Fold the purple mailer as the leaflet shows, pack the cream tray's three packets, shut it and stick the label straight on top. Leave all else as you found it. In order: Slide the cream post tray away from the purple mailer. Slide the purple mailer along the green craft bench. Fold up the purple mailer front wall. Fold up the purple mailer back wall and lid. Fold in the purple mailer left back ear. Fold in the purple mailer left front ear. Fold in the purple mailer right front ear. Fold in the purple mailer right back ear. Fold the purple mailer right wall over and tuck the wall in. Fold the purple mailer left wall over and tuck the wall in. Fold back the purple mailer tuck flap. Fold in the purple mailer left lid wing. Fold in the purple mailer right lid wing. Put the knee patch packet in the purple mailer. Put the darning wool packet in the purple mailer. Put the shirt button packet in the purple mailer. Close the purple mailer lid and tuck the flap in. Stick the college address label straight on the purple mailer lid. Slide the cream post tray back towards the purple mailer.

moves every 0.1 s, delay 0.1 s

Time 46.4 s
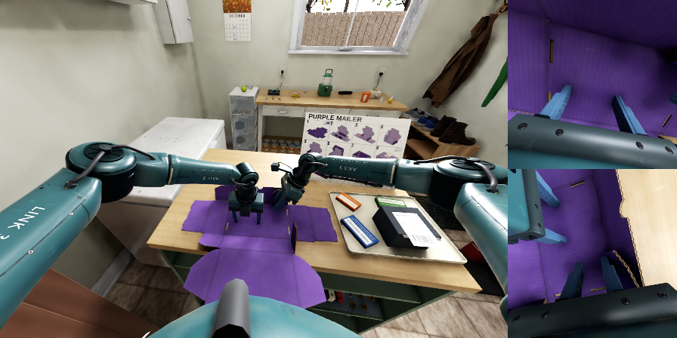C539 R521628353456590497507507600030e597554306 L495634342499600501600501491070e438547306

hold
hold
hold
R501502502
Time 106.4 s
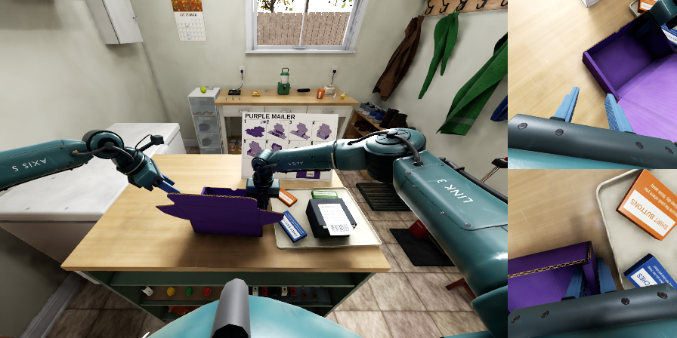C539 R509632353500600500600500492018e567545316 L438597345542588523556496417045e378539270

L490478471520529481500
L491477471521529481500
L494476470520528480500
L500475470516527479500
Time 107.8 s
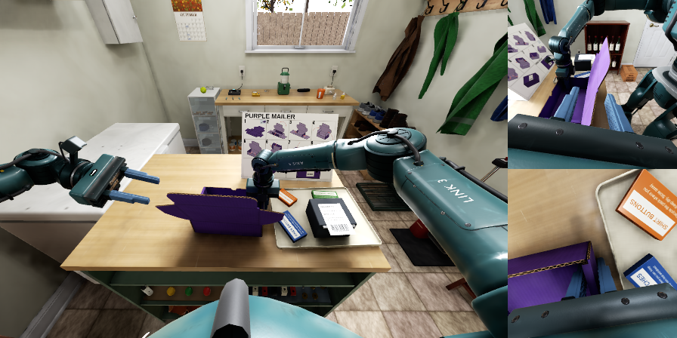C539 R509632353500600500600500492018e567545316 L442574321594534500493521403045e369547249

L501499499
hold
L500500500
hold
R500500500500500500482 L504501496503500500500
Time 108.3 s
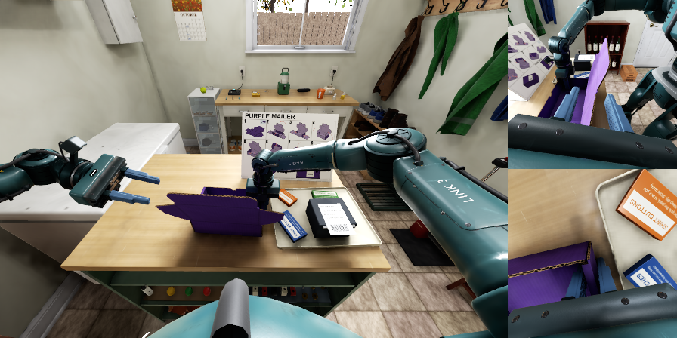C539 R509632353500600500600500492018e567545316 L443574321594534500493521403045e369547249

R500501500 L512502489507500500500
R499502500500499500500 L520502486509500499500
R499504500 L525501488507500499500
L528501493504500500500
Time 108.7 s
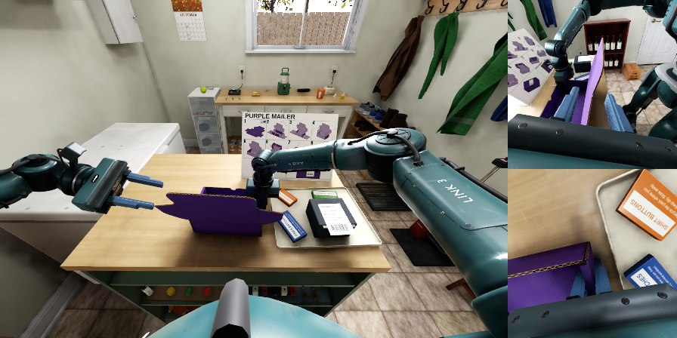C539 R509632353500600500600500493009e567545316 L447575317594533503493529405045e368547246

L531501496
L524501499
L512500500
hold
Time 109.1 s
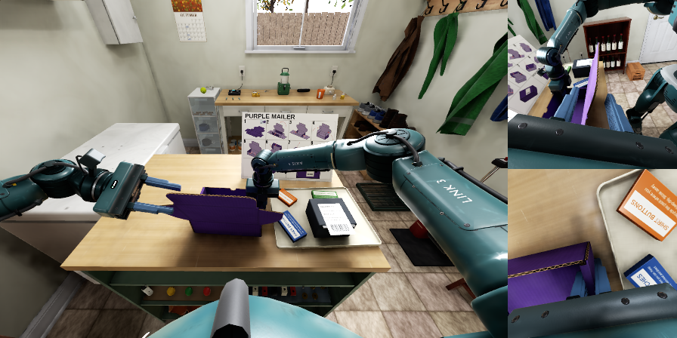C539 R509632353500600500600500493009e566545317 L459575315594533504493533406045e369548248

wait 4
L499500501
hold
hold
hold
R499505500 L500500501500500500460
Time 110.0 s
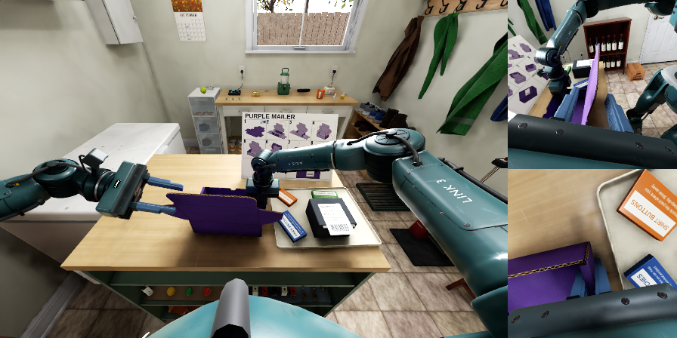C539 R509632353500600500600500493009e566545317 L459575315594533504493533406045e369548248

R499506500 L500500502497500500460
L500500507483500501460
L500499512468499502500
L500498516461499502500
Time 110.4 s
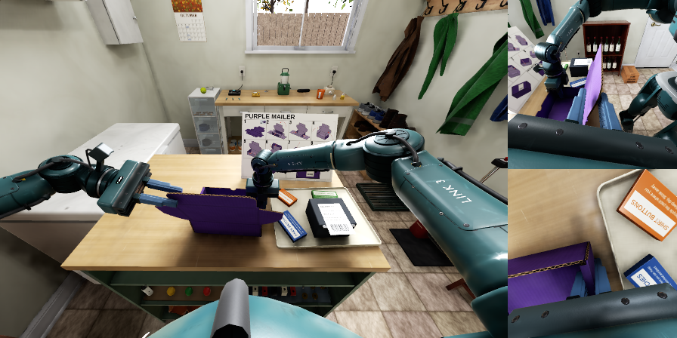C539 R509632354500600500600500493009e566546317 L459574317594534499493517402017e370548251

L500499517459500502500e514495535
L501501517458500502500
L501502516458500502500
L501504514458501502500
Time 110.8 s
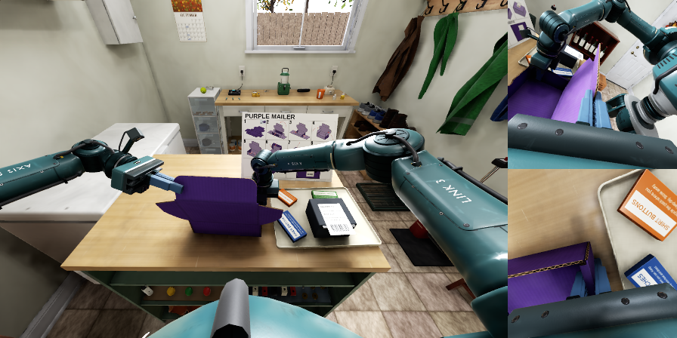C539 R509632353500600501600500493009e566545317 L459574324593532480495459409002e376547265

L501506514458501502500
L501507513458500502500
L502508511458500502500e522508526
L502509510458500501500e522510523
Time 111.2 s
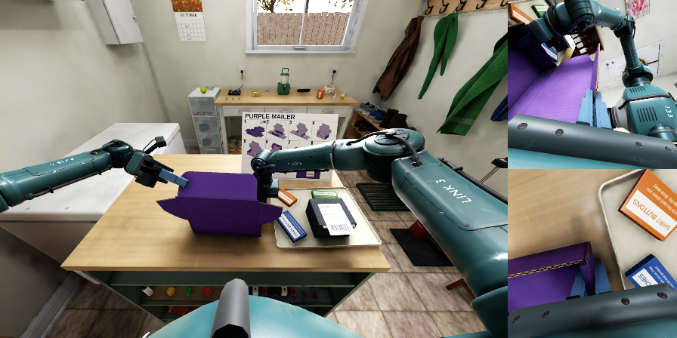C539 R508632353500600501600500493009e566545317 L460577329592518465497415448002e384549278

L501510509459501501500
L501510508459501501500
L501510506461501501500
L501506503474500501500
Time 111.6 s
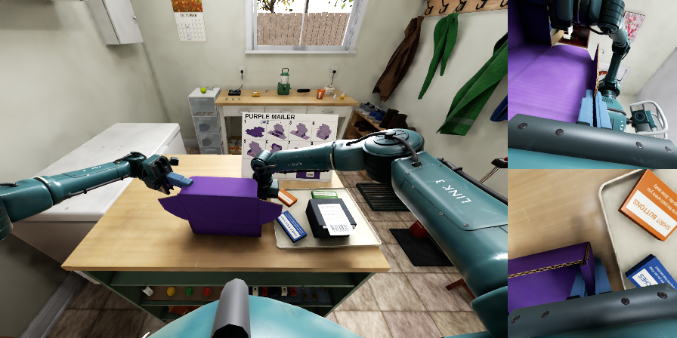C539 R508633353500600501600500494009e566546317 L460581333592499460500400504002e393554286

L501502501
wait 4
L501500500
hold
hold
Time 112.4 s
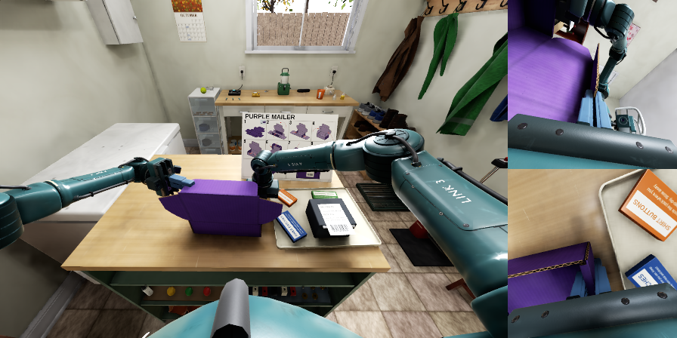C539 R508633353500600501600500494009e566546317 L460582333592494461502402518002e395557287

hold
R501483499499501499540 L501502501
R500461497499500500540 L501503501
R499447496501497502540 L501504500
R504452494502493504535
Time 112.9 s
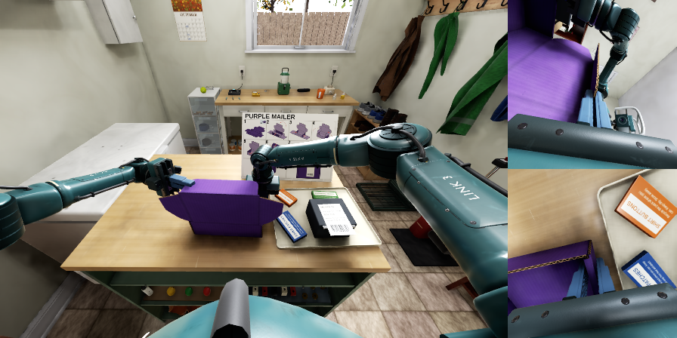C539 R509625353500600500600500494021e568541316 L461582333592493461501402519002e395557287

R512467493505482510500
R520480490508472515500
R524487487509467518500
R524487487510465519500
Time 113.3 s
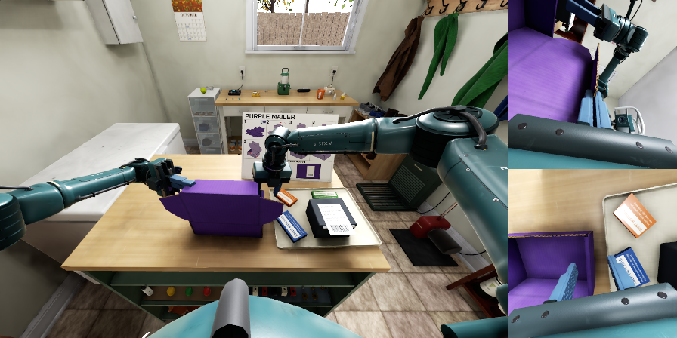C539 R513610350486599506597513519056e585534312 L461582334592493461501402519002e395557287

R524487486510465519500
R523486485511466519500e550513464
R516489482516470520500
R508491479521474521500
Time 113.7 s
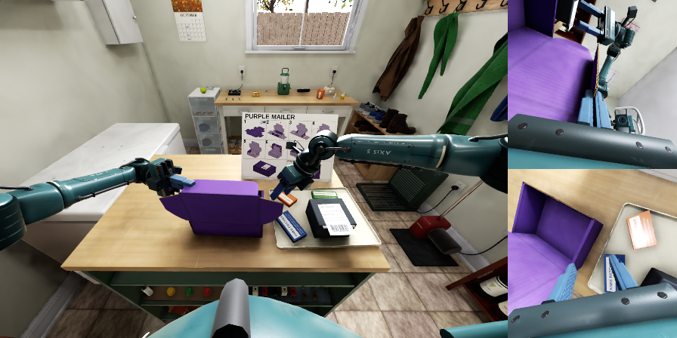C539 R523604344456590506570530565056e608539299 L461582334592493461501402519002e395557287

R503493476524478522500
R500492475525480523500
R500493475523482522500
R500494477522484520500
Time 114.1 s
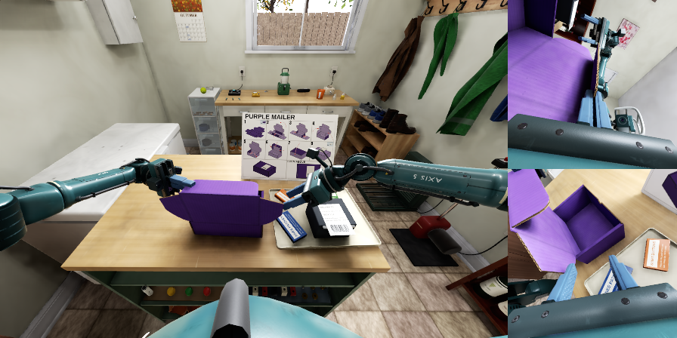C539 R525600334427567513535520592056e623547281 L461583334592493461501402519002e395557287

R500495476521485518500
R499495470519485517500
R497497461515488514500
R495501452
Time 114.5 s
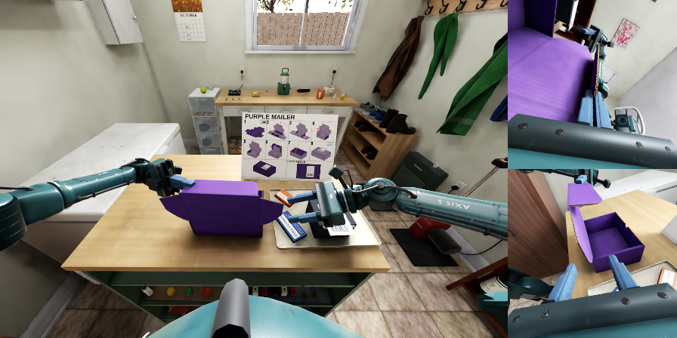C539 R526598323409541511511498599056e629554269 L461583334592493461501402519002e395557287

R495503456503498502500
R497502476
L499503500
hold
